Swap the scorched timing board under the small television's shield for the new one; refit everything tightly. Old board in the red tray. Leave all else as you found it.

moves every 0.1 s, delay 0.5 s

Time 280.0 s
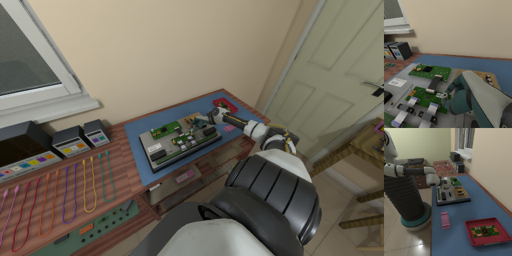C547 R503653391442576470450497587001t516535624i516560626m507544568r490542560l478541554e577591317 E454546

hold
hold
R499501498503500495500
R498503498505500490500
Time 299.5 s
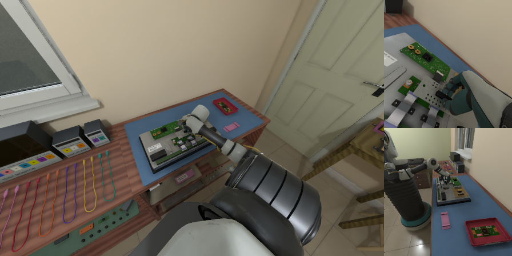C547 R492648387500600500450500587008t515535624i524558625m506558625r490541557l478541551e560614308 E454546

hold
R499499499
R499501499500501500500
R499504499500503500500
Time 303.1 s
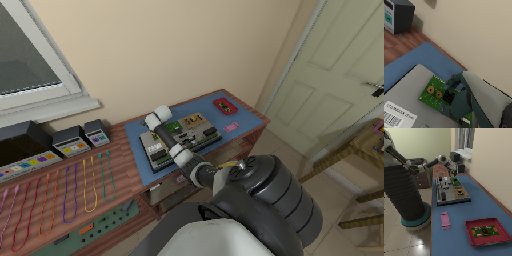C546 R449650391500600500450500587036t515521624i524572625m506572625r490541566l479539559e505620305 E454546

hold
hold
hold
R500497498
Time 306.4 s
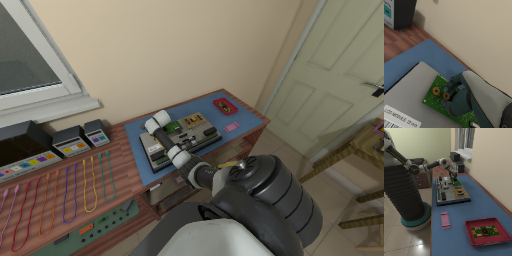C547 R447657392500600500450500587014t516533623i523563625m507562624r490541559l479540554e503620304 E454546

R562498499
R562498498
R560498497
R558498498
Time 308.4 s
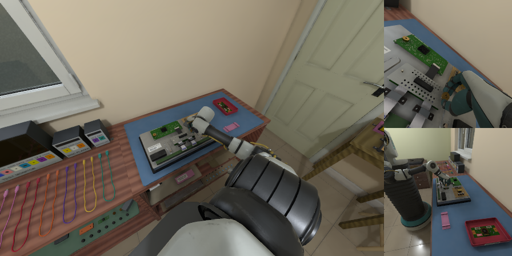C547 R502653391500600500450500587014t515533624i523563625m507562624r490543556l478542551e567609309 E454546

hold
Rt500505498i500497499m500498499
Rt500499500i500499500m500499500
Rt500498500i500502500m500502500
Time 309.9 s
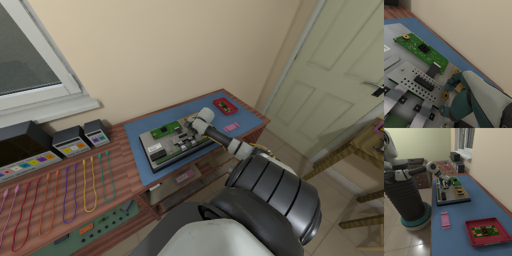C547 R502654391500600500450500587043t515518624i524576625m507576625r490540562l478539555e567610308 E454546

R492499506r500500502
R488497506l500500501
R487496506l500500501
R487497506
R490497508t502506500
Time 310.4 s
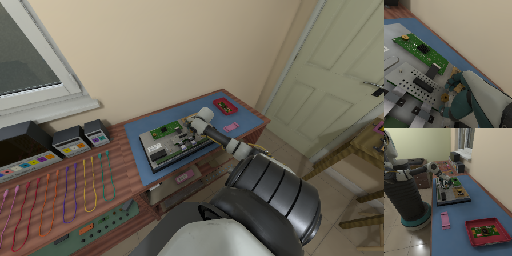C547 R501654392500600500450500587043t515518624i524576625m507576626r490540564l479539558e565611309 E454546

R493497510t502510500
R497497512t500513499
R501498513t497515499
R507498512t494515498
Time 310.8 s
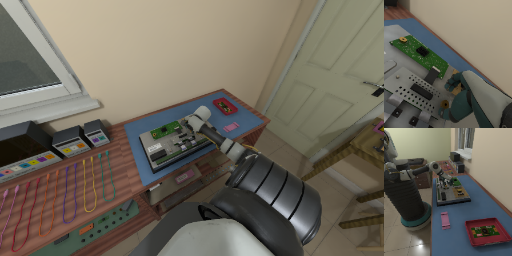C546 R498654395500600500450500587049t514512625i524576625m507576626r490540566l479539559e558614310 E454546

R512498508t491511498
R515499502t488507499
R513499495t493501500
R508497490t498496501
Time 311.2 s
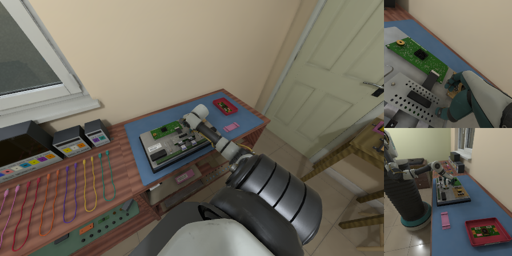C546 R495654398500600500451500587047t521514625i524576625m507576626r490540566l479539559e553616311 E454546

R503497487t502493501
R499498487t503493501
R496499489t505492501
R492499490t507493501
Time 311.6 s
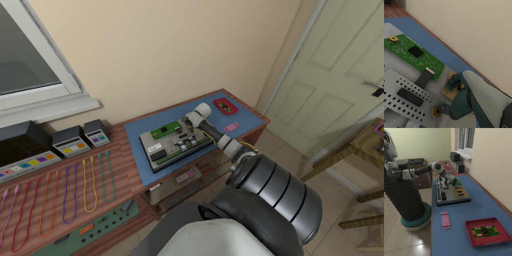C547 R500654400500600500451500587034t513526623i524576625m507576626r490540566l479539559e555613312 E454546

R488499493t508495501
R486498497t508499501
R486498502t507502500
R490499507t504505500
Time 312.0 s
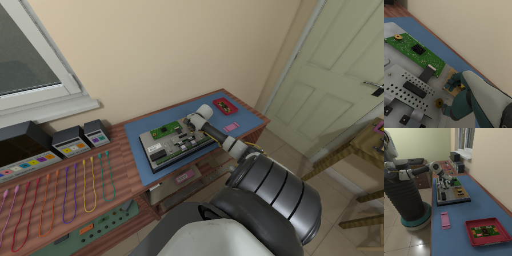C547 R501654397500600500450500587039t509522624i524576625m507576626r490540566l479539559e560612311 E454546

R494499510t502506499
R499499511t499507499
R503498511t496507499
R507498510t494506500
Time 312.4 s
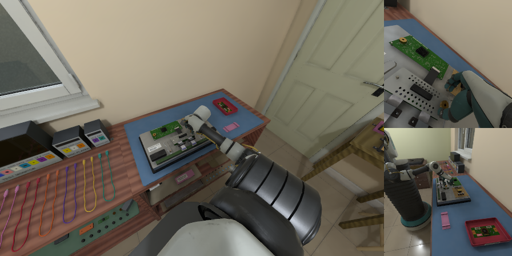C546 R497654395500600500450500587049t516512625i524576625m507576626r490540566l479539559e558614310 E454546

R512498507t491505500
R514498502
R514499495t488498500
R510499490t490495500
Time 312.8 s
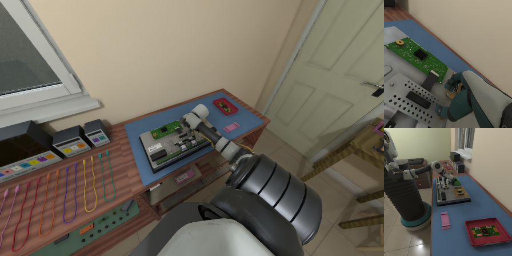C546 R496654398500600500450500587045t523516624i524576625m507576626r490540566l479539559e553615311 E454546

R506499486t492492501
R501498486t497491501
R496498488t500493501
R492498491t502495500
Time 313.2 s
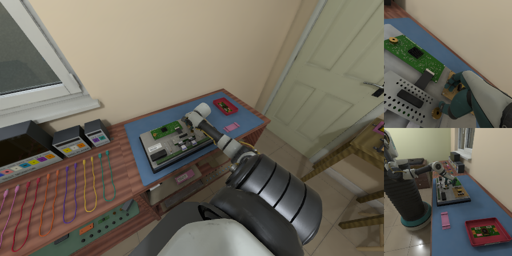C547 R499654401500600500451500587034t518526624i524576625m507576626r490540566l479539559e555613312 E454546

R489499494t504498500
R488499498t505500500
R488498503t506503500
R490498507t507506500
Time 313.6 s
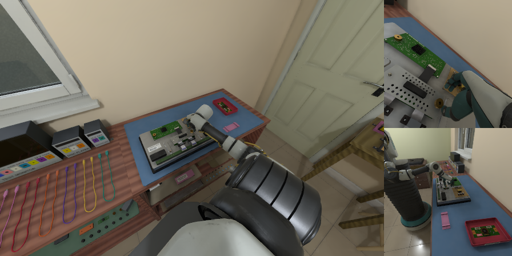C547 R501654396500600500450500587042t509519624i524576625m507576626r490540566l479539559e560612311 E454546

R493498510t507509500
R497498512t504513500
R501498513t501516499
R507499512t497517499
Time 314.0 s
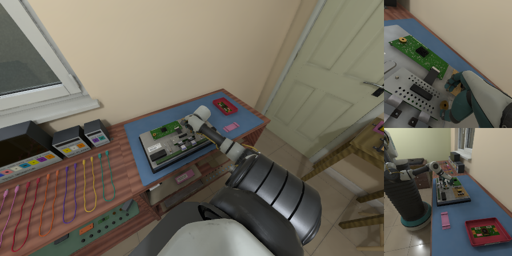C546 R497654395500600500450500587050t510511624i524576625m507576626r490540566l479539559e558614310 E454546

R512499508t493513499
R515499503
R513499496t491502499
R508498491t494497500
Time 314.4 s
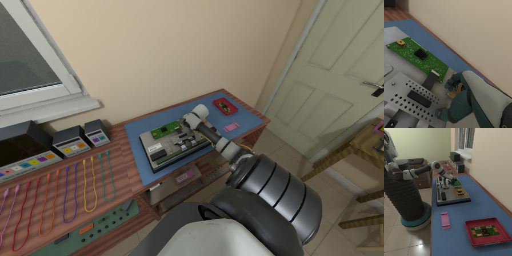C546 R495654398500600500450500587049t522511625i524576625m507576626r490540566l479539559e553616311 E454546

R504498487t496495500
R500498487t498493501
R496498488t501492501
R492499490t503490502
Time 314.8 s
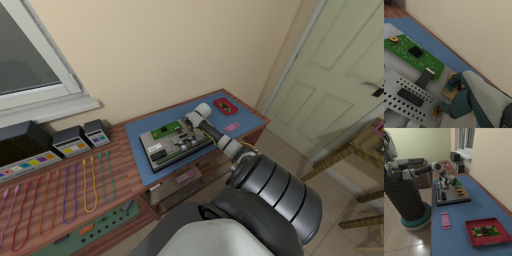C547 R500654400500600500451500587033t517527623i524576625m507576626r490540566l479539559e555613312 E454546

R489499493t507491502
R486499497t509494501
R486499502t510498501
R489499507t509503500
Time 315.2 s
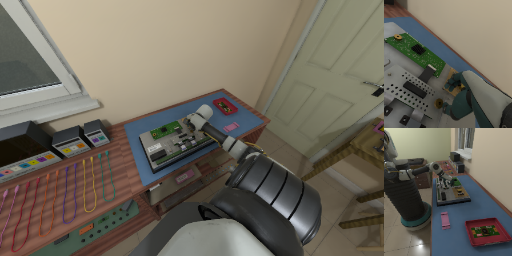C547 R501654397500600500450500587035t508526623i524576625m507576626r490540566l479539559e560612311 E454546

R493499510t507507500
R497498512t503509500
R502498513t500511500
R507498511t496512499
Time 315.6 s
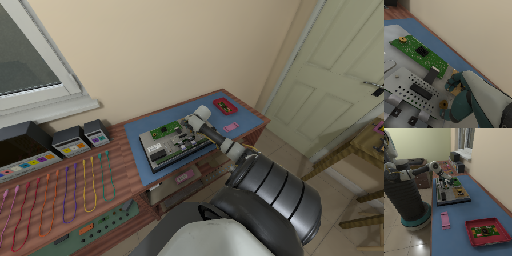C546 R497654395500600500450500587050t511511624i524576625m507576626r490540566l479539559e558614310 E454546

R511498507t493509499
R513498503t491509499
R514498498t489505500
R512499493t486498500
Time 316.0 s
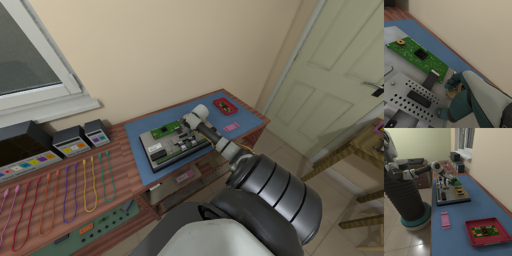C546 R496654398500600500450500587048t523513625i524576625m507576626r490540566l479539559e554616311 E454546

R507499487t487493501
R503499486t488487501
R497498486t494485502
R495499490t499487501
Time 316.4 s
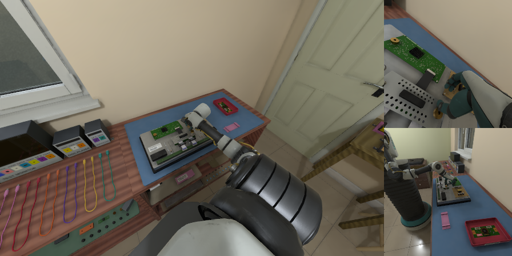C546 R499654400500600500451500587033t523527623i524576625m507576626r490540566l479539559e555614312 E454546

Rt503491501
Rt505495501
Rt506501501
Rt505504500
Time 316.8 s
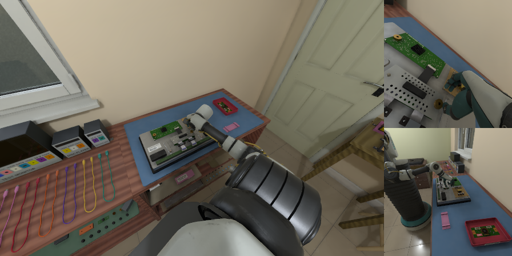C547 R501654396500600500450500587036t508525623i524576625m507576626r490540566l479539559e560612311 E454546

R499498499t504505500
Rt504506500
R496498498t504506500
R492499498t504506500
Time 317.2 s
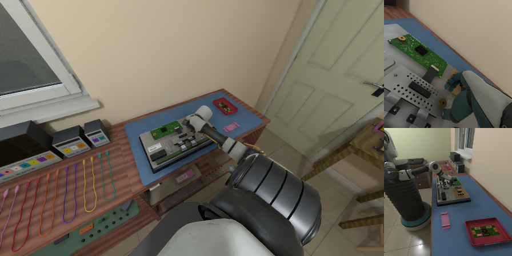C547 R500654395500600500450500587047t510513624i524576625m507576626r490540566l479539559e561613310 E454546

R488499500t504507500
R487498504t504508499
R489498508
R493498511t502511499
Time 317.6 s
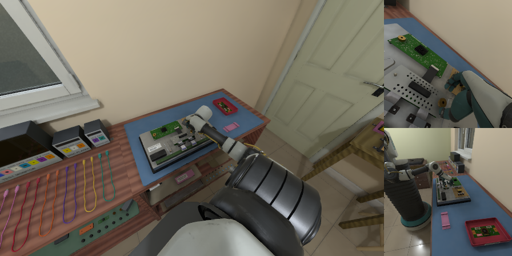C546 R500654395500600500450500587046t513515625i524576625m507576626r490540566l479539559e560613310 E454546

R498499512t498511499
R503499512t496509499
R508499510t494505499
R512498506t493502499
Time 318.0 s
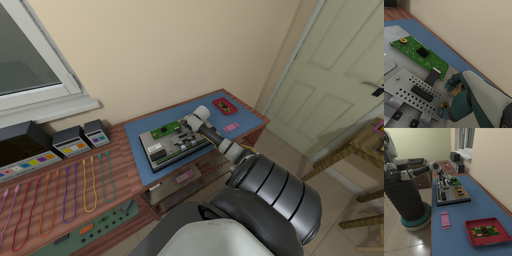C546 R496654395500600500450500587047t518513625i524576625m507576626r490540566l479539559e556615310 E454546

R512498500t495498500
R511498494t498495501
R507498491t500493501
R504499488t501492501
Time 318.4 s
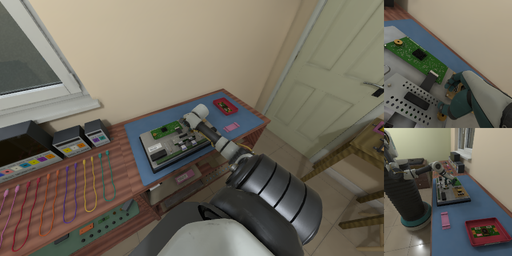C547 R496654399500600500451500587036t519525624i524576625m507576626r490540566l479539559e553615311 E454546

R500499487t502491501
R496499487t503490501
R491498489t505492501
R488498493t506496501
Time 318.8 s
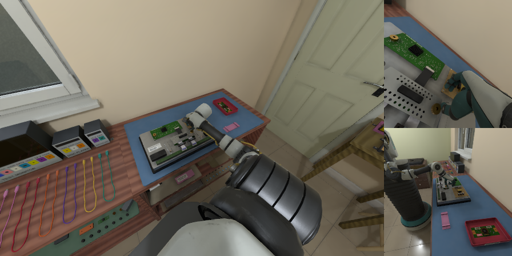C547 R500654399500600500450500587036t513525623i524576625m507576626r490540566l479539559e557613312 E454546

R487498498t505500501
R488499503t503502500
R491499507t502504500
R495499510t501506500
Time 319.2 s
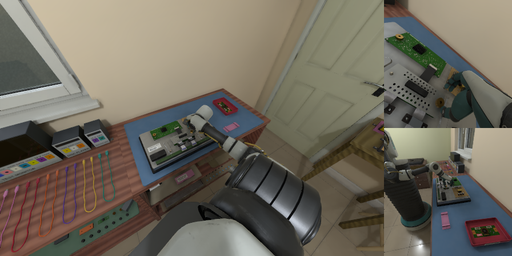C547 R500654396500600500450500587045t511516624i524576625m507576626r490540566l479539559e561612310 E454546

R499499511t498508499
R503498512t496510499
R507498510t493511499
R512498507t490510499
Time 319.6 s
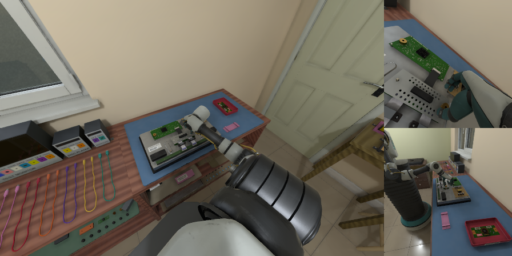C546 R496654395500600500450500587050t518511625i524576625m507576626r490540566l479539559e557615310 E454546

R515498503t489508499
R515499497t486502499
R511499491t490497500
R505499486t494495500
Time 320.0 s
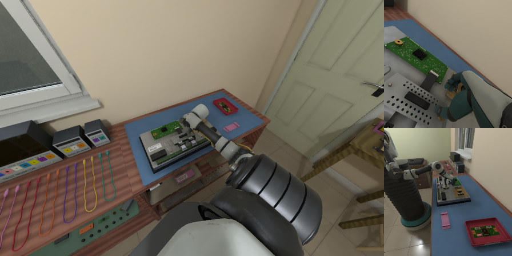C546 R496655399499600499451500587047t525514625i524576625m507576626r490540566l479539559e553615312 E454546

R500498486t497494501
R495498488t503495501
R492498491t506495501
R489499494t508497501
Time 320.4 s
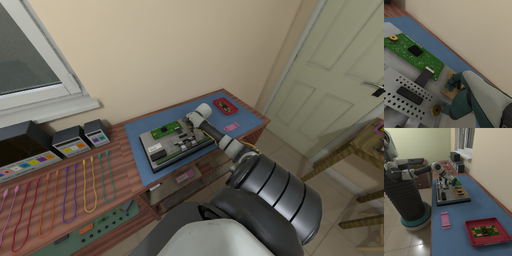C547 R500655400500600500451500587035t514526623i524576625m507576626r490540566l479539559e556613312 E454546

R487499498t510499501
R487498503t510502501
R489498507t508505500
R493498510t505508500
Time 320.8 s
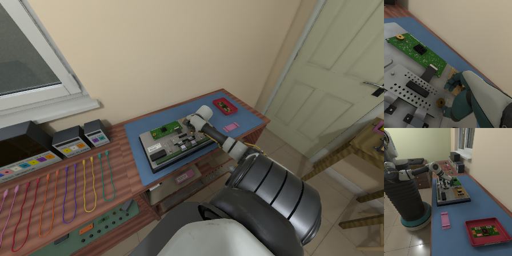C547 R500654396500600500450500587041t508519624i524576625m507576626r490540566l479539559e560613310 E454546

R497499512t501510499
R503499513t498510499
R508499510t495506499
R512498506t492505500
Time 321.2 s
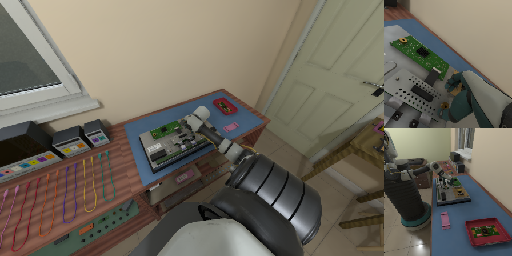C546 R496655395500600500450500587050t517511625i524576625m507576626r490540566l479539559e556615310 E454546

R513498501t490501500
R513499495t491497500
R510499491t492494501
R506499487t494490501
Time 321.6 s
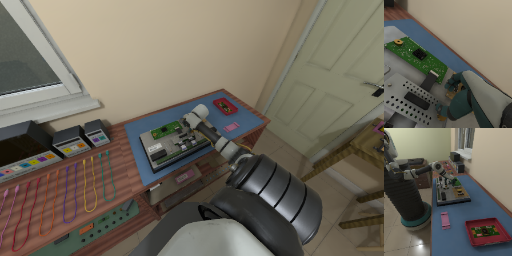C546 R496655399500600500450500587041t524519624i524576625m507576626r490540566l479539559e553615312 E454546

R501499486t496488501
R497499487t500489501
R493499489t503490501
R489498493t505494501
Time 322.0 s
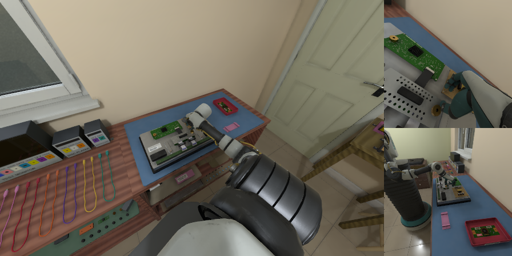C547 R500655400500600500450500587032t516529623i524576625m507576626r490540566l479539559e556613312 E454546

R494499493t505498501
R506499489t505501500
R514500487t504503500
R511499490t501505500
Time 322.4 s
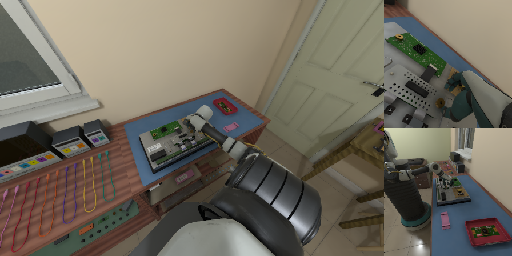C547 R500655396500600500450500587044t509517624i524576625m507576626r490540566l479539559e560613310 E454546

Rt500504500
hold
hold
hold
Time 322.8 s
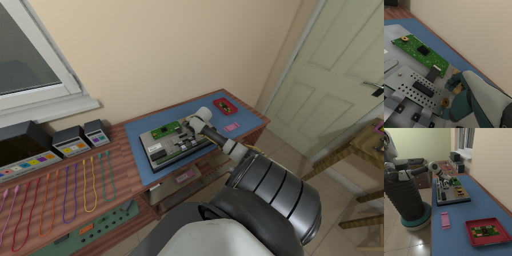C547 R501655392500600500450500587047t515513625i524576625m507576626r490540566l479539559e562613309 E454546

hold
R500499500
hold
R499499500
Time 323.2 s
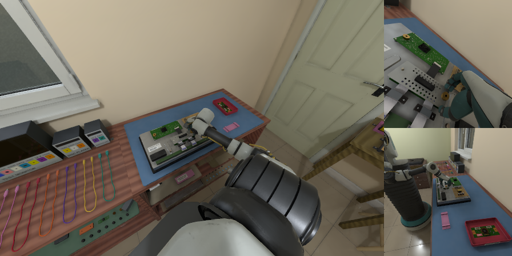C546 R502655391500600500450500587043t515518625i524576625m507576626r490540566l479539559e566611308 E454546

hold
hold
hold
R499499499500484500500t500505500i500496501m500495500
R499499499500467500500
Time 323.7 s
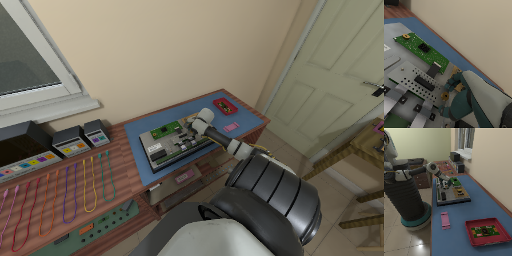C547 R502655391500600500450500587043t515518625i524576625m507576626r490540566l479539559e566611308 E454546

R501498500500456500500t500505500i500495500
R501498500500456500500t500509498i499495499m500495499r500500499l500500499
R500498499500456500500t500501500i500498500m500499500r500500501l501500500
R499498499500456500500r500500501
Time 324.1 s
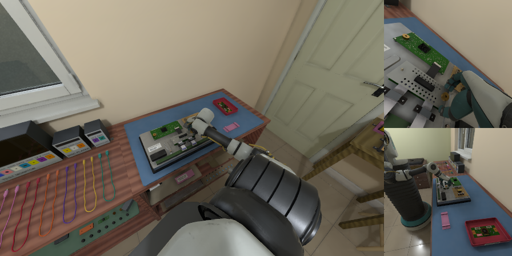C547 R502655391500600500450500586043t515518625i524576625m507576626r490540566l479539559e566611308 E454546

R499498499500456500500r500500501l500500501
R498498499500462501500
R498498498500477501500
hold
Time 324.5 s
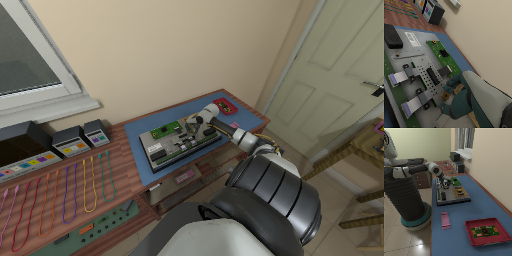C547 R502655391501600500412501548029t515526624i523570625m507569625r490540566l479539559e569603314 E454546

hold
R501498499
Rt500506500i500494500m500495500
Ri500493500
